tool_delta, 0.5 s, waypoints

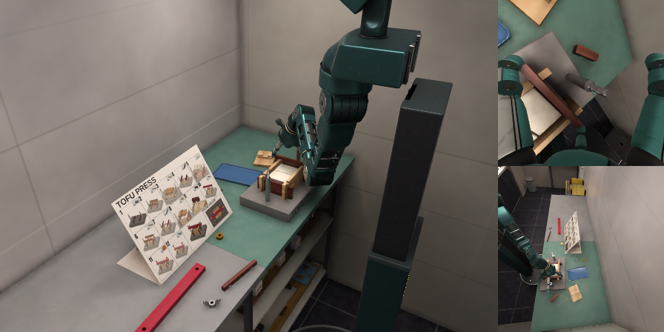R 192 853 1494, 28 86 43, 96 -26 -10, 148, tips 0 -97 146, 90 52 142, -83 48 147. Base. Camera 1001, 0 53 85, 100 1 0

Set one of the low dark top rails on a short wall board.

R496498507501500500500t500510505i500500500m515491508 B500500500
